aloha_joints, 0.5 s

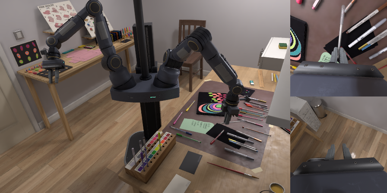R joints 46 -13 -11 113 27 47 -79, 313 -480 347, 60 2 -80, 3 -100 0, 24. L joints 10 50 -55 99 47 44 15, 352 481 58, 1 -10 -99, 99 13 0, 7. Torso joints 539. Base. Camera 1304 171 820, -85 -12 -51, -8 99 -10
[0.167, 0.878, -0.960, 1.730, 0.817, 0.759, 0.265, 0.06, 0.801, -0.222, -0.200, 1.978, 0.476, 0.828, -1.386, 0.22, 0.539, 0.000, 0.000, 0.000]

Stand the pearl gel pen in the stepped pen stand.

[0.047, 0.892, -1.009, 1.847, 0.970, 0.705, 0.569, 0.00, 0.801, -0.223, -0.200, 1.977, 0.475, 0.830, -1.385, 0.22, 0.538, 0.000, 0.000, 0.000]
